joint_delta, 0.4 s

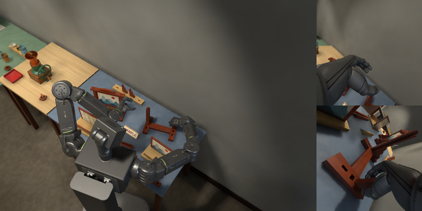R joints 70 41 -93 61 126 -45 -102, 618 -222 866, 36 1 -93, -4 100 -1, 24, tips 11 20 104, 20 56 105, 5 57 105, -8 35 49, -18 34 44. L joints 143 27 -113 142 -122 80 5, 432 18 1245, 60 -60 -53, -73 -68 -5, 45, tips 13 -11 104, 20 -68 105, 5 -69 105, -8 -34 55, -17 -33 50. Torso joints 772. Base. Camera -416 -392 2523, 57 17 -81, 33 -94 4

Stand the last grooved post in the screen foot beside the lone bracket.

R556541468572495502556507t501497500i500504500m500504500r500499505l500499504 L533435449478658461629501t500501500i500500500m500500500r500500501l499501501 B500500500
